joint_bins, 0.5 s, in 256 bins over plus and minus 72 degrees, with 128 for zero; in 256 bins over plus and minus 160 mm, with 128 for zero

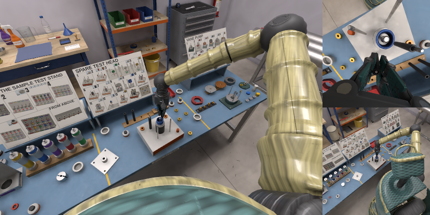R joints 107 38 45 106 -85 -54 -91, 705 -197 178, 0 0 -100, 46 89 0, 12. Torso joints 838. Head -16 48. Camera 126 -24 885, 64 -19 -74, -28 -96 0

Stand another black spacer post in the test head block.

125 126 126 126 126 131 128 13 128 128 128
